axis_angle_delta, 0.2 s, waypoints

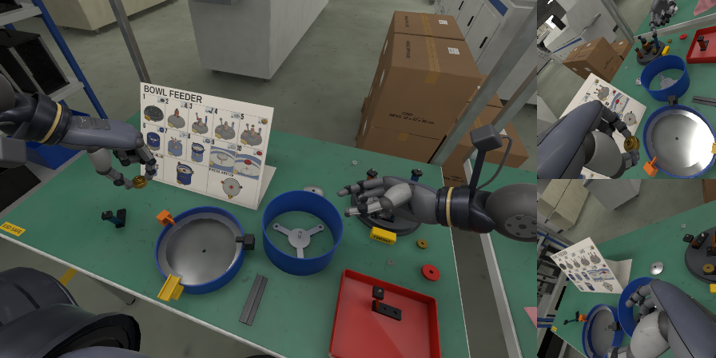R 425 -15 1084, -36 88 -31, 86 19 -47, 43, tips 15 6 124, 15 86 125, 6 43 75, -10 40 66, -22 38 60. L 327 356 1105, 0 0 -100, -82 58 0, 9, tips 16 -31 124, 16 -65 125, 7 -45 62, -10 -43 56, -22 -42 51. Base. Head 20 48. Camera 124 27 1439, 63 23 -74, 34 -94 0

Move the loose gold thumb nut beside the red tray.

right position: 1.2 -2.6 0.9; rotation: 0.57 0.72 -0.39 17.1; gripper: 3.8; thumb: 0.0 0.4 0.0; index: 0.0 -0.4 0.0; middle: 0.0 0.0 0.0; ring: 0.0 0.0 0.0; little: 0.0 0.0 0.0
left position: 0.0 0.0 0.1; rotation: 0.31 0.71 -0.63 0.2; gripper: 0.0; thumb: 0.1 -1.6 -0.5; index: 0.2 1.6 -0.5; middle: 0.0 0.0 0.0; ring: 0.0 0.0 0.0; little: 0.0 0.0 0.0
base: 0.0 0.0 0.0
